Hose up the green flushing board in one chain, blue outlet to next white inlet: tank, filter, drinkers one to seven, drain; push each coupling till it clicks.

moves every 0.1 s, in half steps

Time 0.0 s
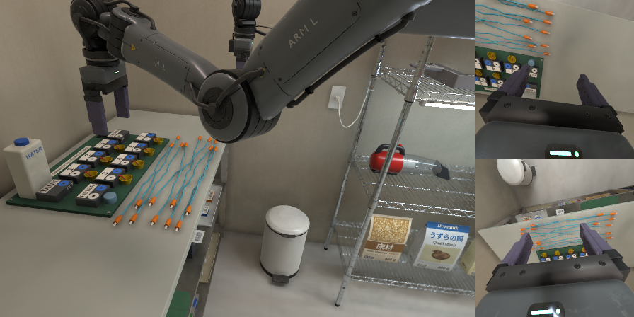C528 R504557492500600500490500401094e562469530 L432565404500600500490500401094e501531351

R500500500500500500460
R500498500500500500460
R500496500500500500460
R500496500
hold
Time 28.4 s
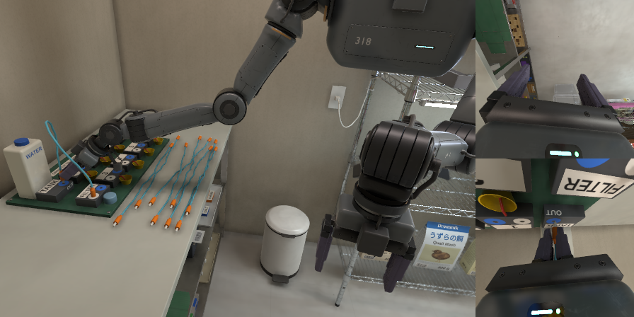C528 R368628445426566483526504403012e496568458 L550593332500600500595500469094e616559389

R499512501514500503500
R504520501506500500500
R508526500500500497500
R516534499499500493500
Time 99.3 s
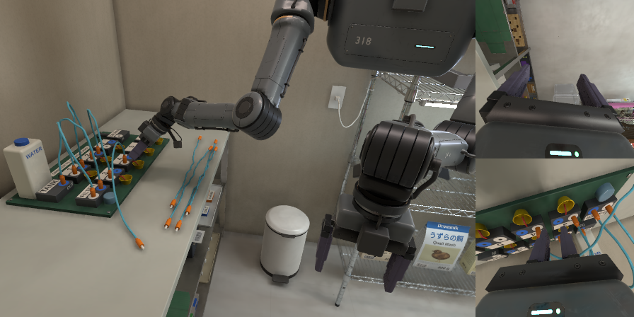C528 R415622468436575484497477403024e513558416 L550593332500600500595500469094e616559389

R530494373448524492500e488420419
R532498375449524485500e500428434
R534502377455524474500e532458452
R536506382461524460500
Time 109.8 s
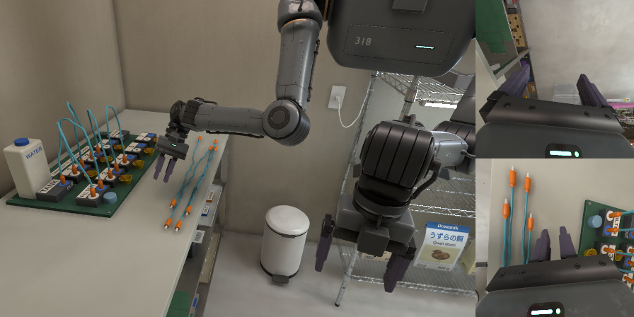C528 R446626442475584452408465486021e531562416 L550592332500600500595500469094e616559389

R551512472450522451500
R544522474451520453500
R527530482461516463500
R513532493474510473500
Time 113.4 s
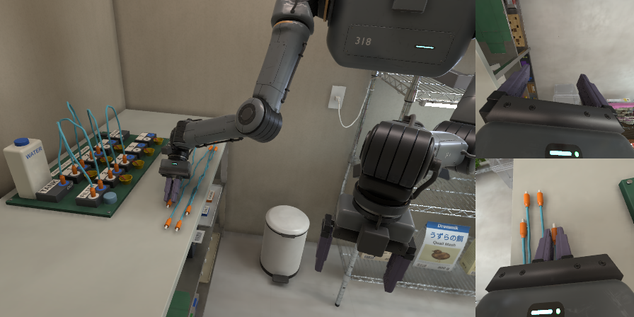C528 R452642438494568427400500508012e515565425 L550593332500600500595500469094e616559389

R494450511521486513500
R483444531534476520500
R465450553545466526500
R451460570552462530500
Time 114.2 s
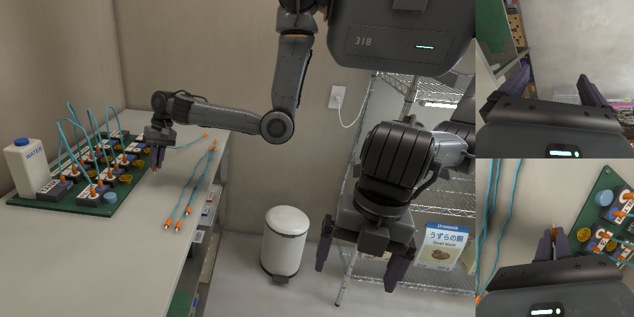C528 R434625463481597484418476448012e531577448 L550593332500600500595500469094e616559389

R438472580555462533500
R438472580553462535500
R437474578553460535500
R432482574553460532500e501488624
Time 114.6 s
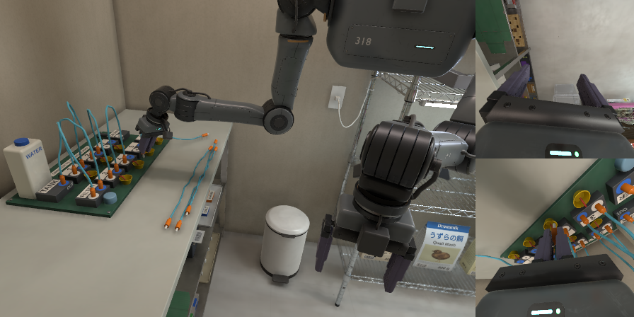C528 R420620480457589514444486418012e533579473 L550593332500600500595500469094e616559389

R430498571550464532500
R433522560541472527500
R443540542529480519500
R461536523518488510500
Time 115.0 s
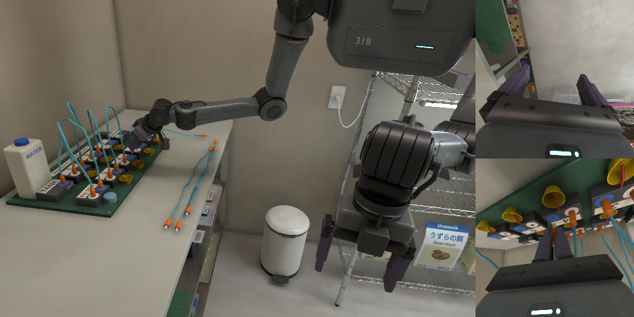C528 R407625491439575527463503407012e529575492 L550593332500600500595500469094e616559389

R479524512508494506500
R490514507
R496508501
R497502500500500500500
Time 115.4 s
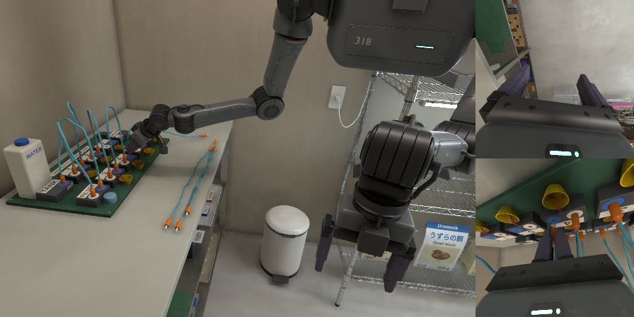C528 R404628493437573527465504407012e527574492 L550593332500600500595500469094e616559389

R499500501
hold
hold
hold
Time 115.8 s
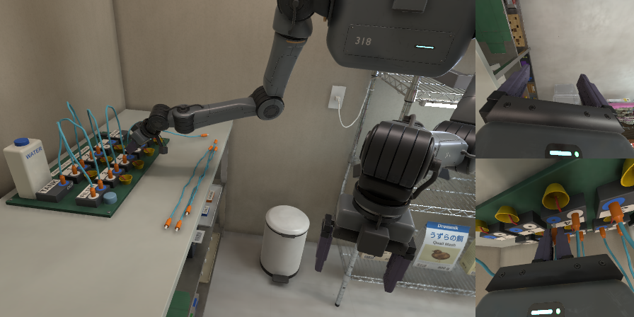C528 R404628493437573527465504407012e527574492 L550593332500600500595500469094e616559389

hold
hold
R501506501
R501512501499500501500
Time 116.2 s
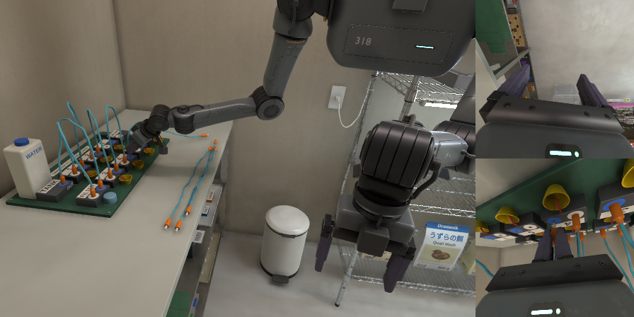C528 R404629493437573527465504407012e527574492 L550593332500600500595500469094e616559389

R503516500
R506520500500500497500
R508522500
R514532500500500494500
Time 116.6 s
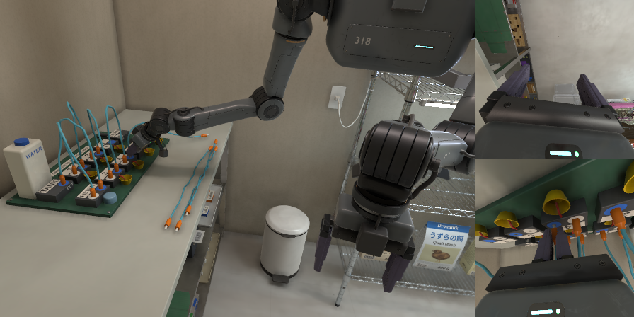C528 R404631493436572527465504407012e527574492 L550592332500600500595500469094e616559389

R518538502500500492500
R521540502500500489500
R524544502499500487500
R525548503
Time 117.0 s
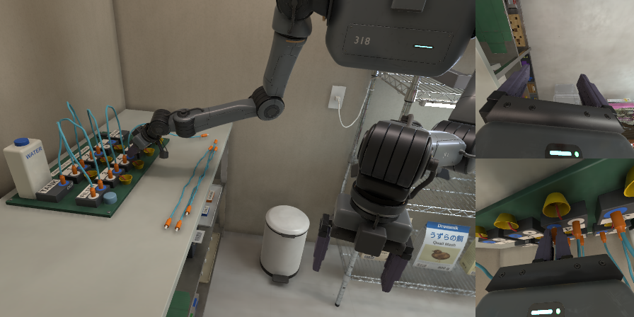C528 R404632493436572527465504406011e528574491 L549593332500600500595500469094e616559389

hold
R525546503
hold
hold
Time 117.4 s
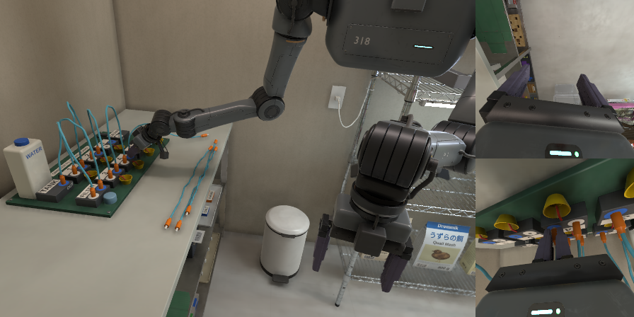C528 R405632493436572527465504406011e528574491 L549593332500600500595500469094e616559389

R527546502499500484500
R528548500
hold
hold
R528548500499502484500
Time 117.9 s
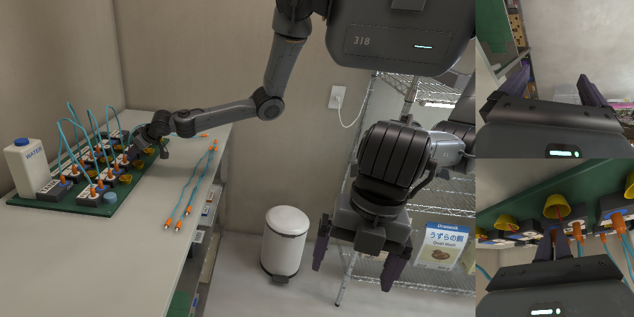C528 R405632493436572527465504406012e528575491 L549593332500600500595500469094e616559389

hold
hold
R517528503493500487500
R508512503490500490500
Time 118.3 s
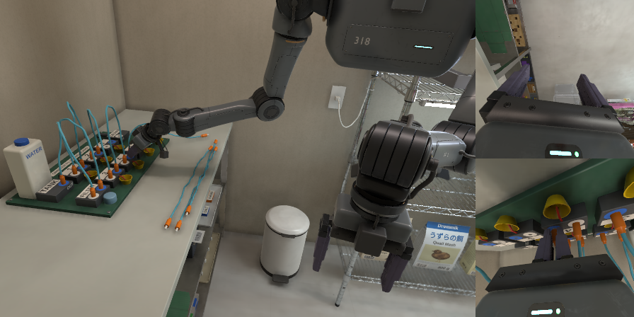C528 R405633493437573525465503406011e528575491 L549593332500600500595500469094e616559389

R508514503493500490500
R513522502499500490500
R518528502500502492500
R521534502499500490500
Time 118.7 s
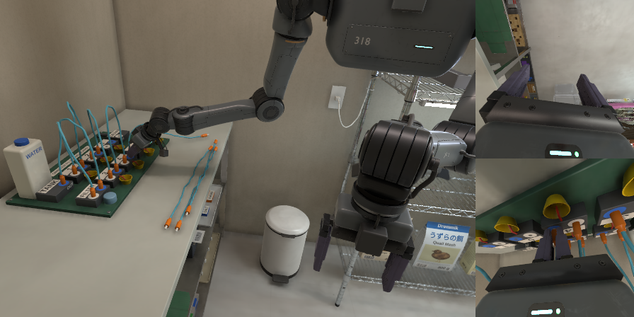C528 R405632493438575523465501406011e528575490 L550592332500600500595500469094e616559389

R524540502500500489500
R527544502
R527544502499500487500
R527544502
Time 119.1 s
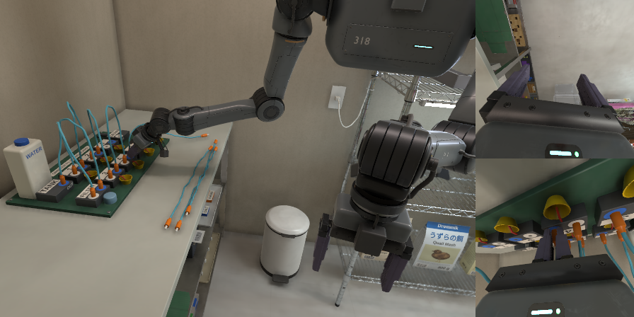C528 R405633493438575523466501406012e528575490 L549592332500600500595500469094e616559389

hold
hold
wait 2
R528542500
R530544499499500484500
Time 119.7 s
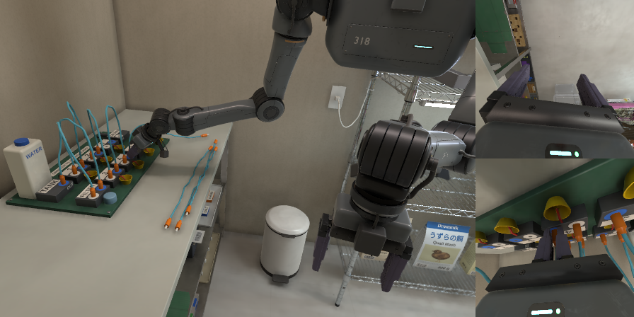C528 R405633493438575523466501406012e528575490 L549592332500600500595500469094e616559389

hold
hold
hold
R514522500499500493500
R503504500500500500510
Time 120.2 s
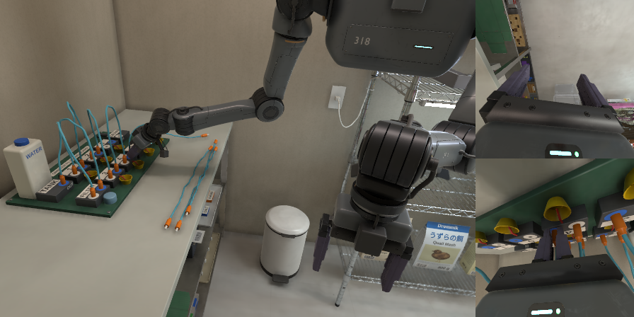C528 R405634493439575523466501406012e528575490 L549592332500600500595500469094e616559389

R500500500500500500509
hold
hold
R501496499
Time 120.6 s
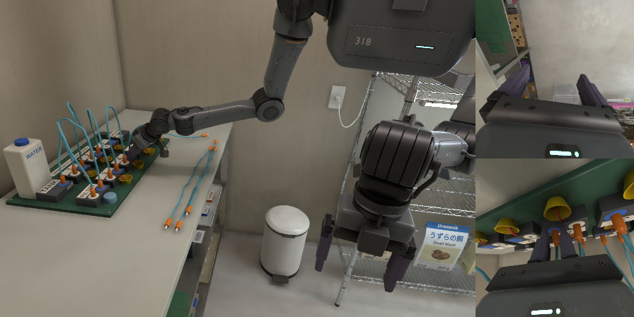C528 R405633493438575523466501406022e527575490 L550592332500600500595500469094e616559389

R518478496
R540460501504498499500
R562456532518492496500
R574460570531488492500e561470580
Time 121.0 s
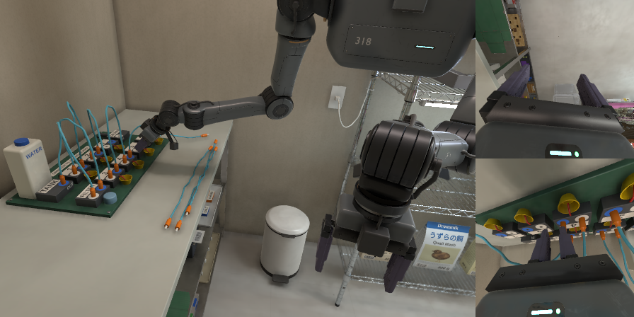C528 R415625497439574528470510405021e535574495 L550592332500600500595500469094e616559389

R573472601538484491500e558458591
R566484617541480488500e552450588
R566494620538478479500
R566498620533478471500
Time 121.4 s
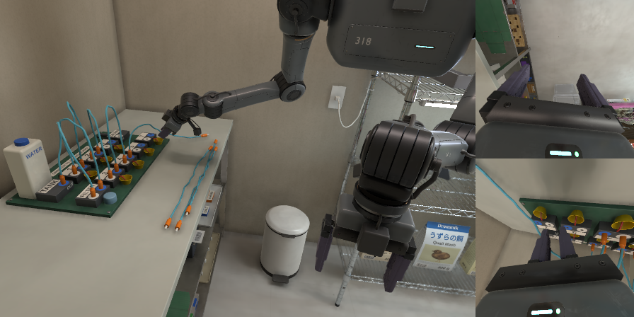C528 R429622519442572539485537409021e547564514 L550592332500600500595500469094e616559389

R566504614522478459500
R568508610512480449500
R565510599506482444500e488524470
R561514586498484441500e453542454
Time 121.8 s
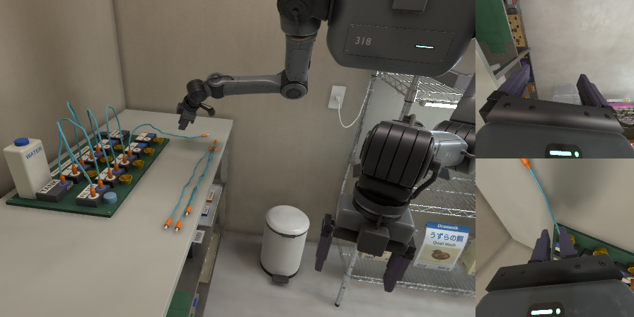C528 R445623546468586540519547414021e551562515 L550593332500600500595500469094e616559389

R561516577494486436500e416538459
R564514583493488429500
R564518580490488426500
R558524572488486425500
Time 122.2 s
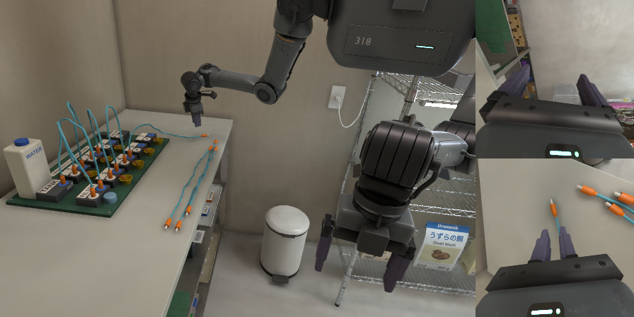C528 R459627564512594533547524415021e530566511 L550592332500600500595500469094e616559389

R546532556490486432500
R526536530494490448500
R514534512498494466500
R508524503499496482500
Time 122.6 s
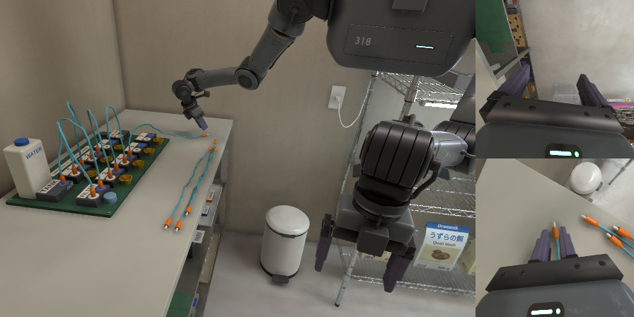C528 R465634570541586530558501418021e512556519 L550592332500600500595500469094e616559389

R504510501500498492500
R500504500
hold
hold
hold
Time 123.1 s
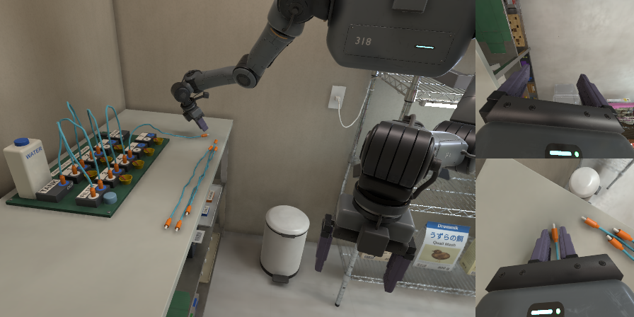C528 R465635570543585531558500419021e510555519 L550592332500600500595500469094e616559389

R497520503501504499500
R496540504501506496500
R496538504
R499530501
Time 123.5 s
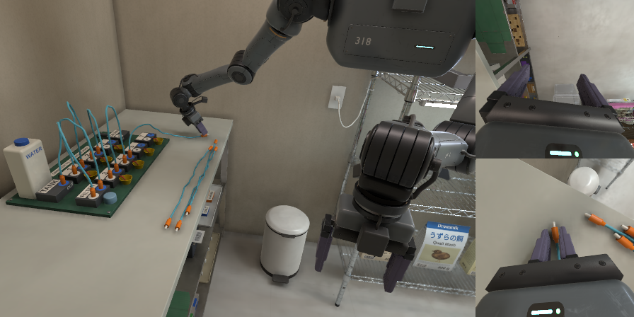C528 R464641571545584530556500417021e504552519 L550592332500600500595500469094e616559389

R503518500
hold
R497500500
R497500500501500501479
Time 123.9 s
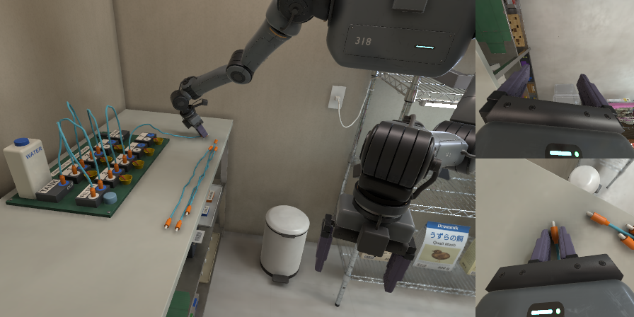C528 R465643571545584530556500417021e503551519 L550593332500600500595500469094e616559389

hold
hold
hold
hold
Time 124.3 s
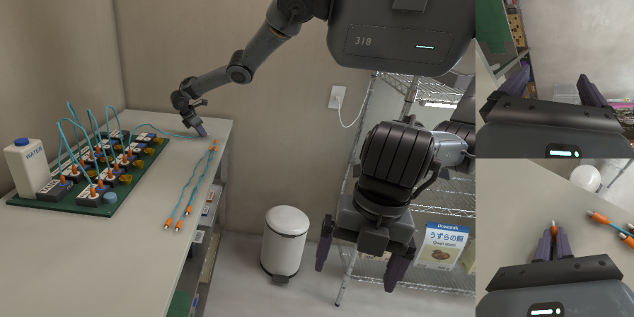C528 R464643571545584531556500417013e504552519 L550593332500600500595500469094e616559389

hold
hold
hold
R496476496498500510500
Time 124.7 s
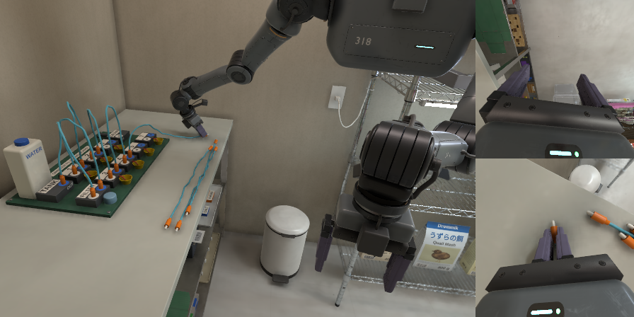C528 R464643571544585530556501417012e504552519 L550593332500600500595500469094e616559389

R487452490495500524500
R476448476494500540500
R460452456494502554500
R444464437492502564500
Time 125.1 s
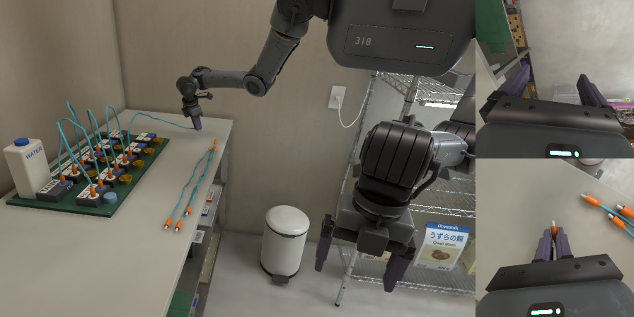C528 R457632563513596526553516416012e520561516 L550593332500600500595500469094e616559389

R433476423489502569500
R425478414486502572500
R421476407483502572500
R419474400478502566500
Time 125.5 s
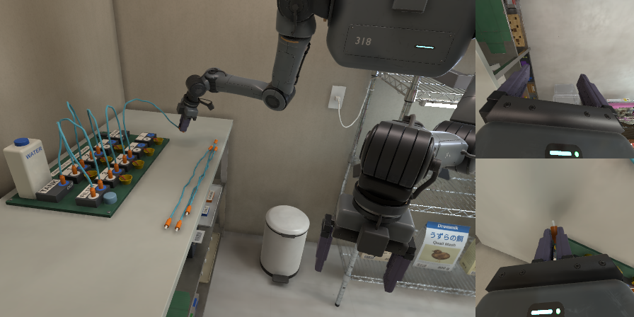C528 R441627544464592516538530413012e537569505 L550593332500600500595500469094e616559389

R419472397472502560500
R419470397467502552500e500528431
R422470397461502543500e478524435
R419480403460500539500e467516446
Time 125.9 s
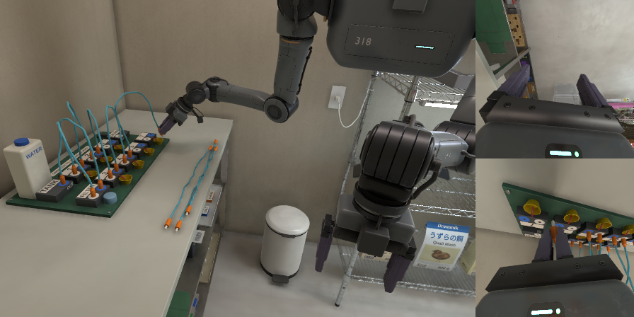C528 R424621522433574495527518405012e539575491 L550592332500600500595500469094e616559389

R422496417463500533500e460510456
R429518438468500528500
R434530458476502521500
R454530478484502513500
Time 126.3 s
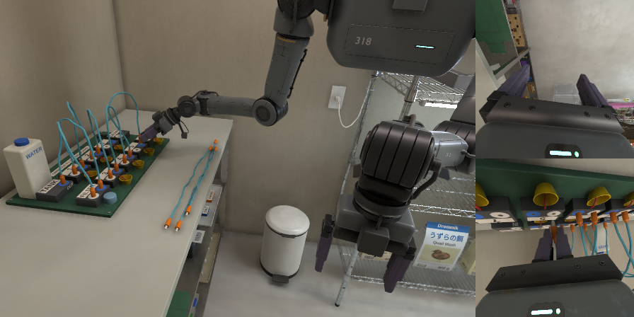C528 R408625509420557481525502403012e529576484 L550593332500600500595500469094e616559389

R472522491493500507500
R487512496497500503500
R494506497499500501500
hold
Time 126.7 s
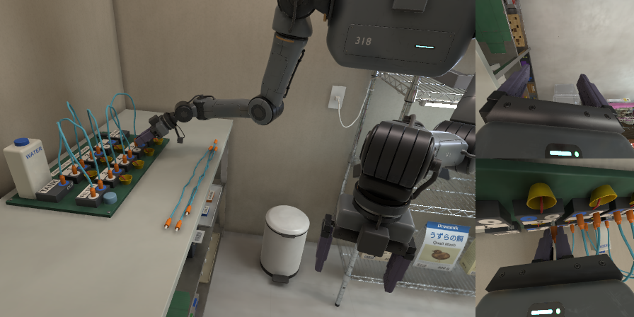C528 R406627508419555479525500403012e525576484 L550593332500600500595500469094e616559389

hold
hold
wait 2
R499506501
R501512501499500501500
